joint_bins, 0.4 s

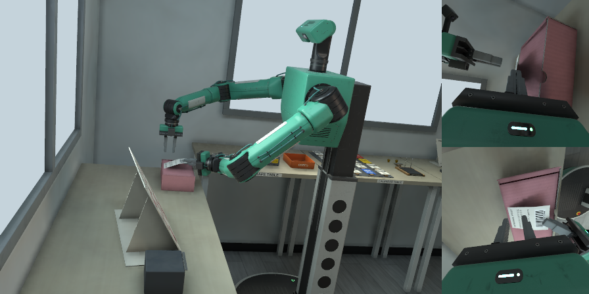R joints 73 39 -88 86 -100 79 -45, 646 -226 154, 0 5 -100, -100 -3 0, 28. L joints 50 7 -103 87 -42 -57 19, 561 -190 113, 83 -54 -14, -17 -1 -99, 0. Torso joints 758. Base. Camera 693 1786 737, -14 -96 -26, -99 11 12

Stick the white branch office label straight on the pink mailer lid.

114 121 121 132 114 114 142 66 123 125 123 119 119 128 138 0 128 128 128 128
